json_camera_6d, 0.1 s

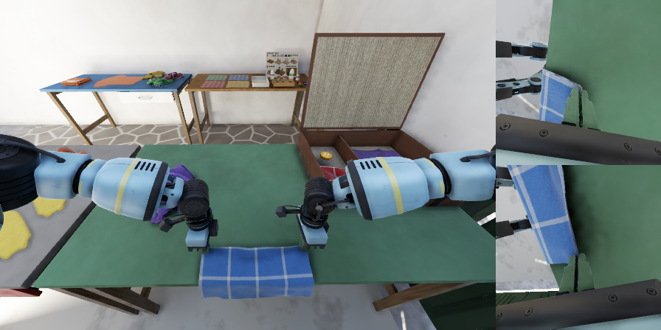R 174 253 514, 0 86 51, -1 -51 86, 2. L -130 257 510, 0 86 51, -2 -51 86, 2. Base. Head 0 41. Camera 1378, 0 -75 -66
{"right": {"position": [0.174, 0.253, 0.514], "rotation": [-1.000, 0.001, -0.007, -0.007, -0.515, 0.857], "gripper": 0.002}, "left": {"position": [-0.130, 0.257, 0.510], "rotation": [-1.000, 0.009, -0.013, -0.016, -0.515, 0.857], "gripper": 0.002}, "base": [0.000, 0.000, 0.000], "head": [-0.001, 0.723]}

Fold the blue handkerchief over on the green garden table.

{"right": {"position": [0.175, 0.235, 0.550], "rotation": [-1.000, 0.000, -0.007, -0.006, -0.518, 0.855], "gripper": 0.002}, "left": {"position": [-0.128, 0.240, 0.546], "rotation": [-1.000, 0.010, -0.013, -0.016, -0.519, 0.855], "gripper": 0.001}, "base": [0.000, 0.000, 0.000], "head": [-0.001, 0.724]}
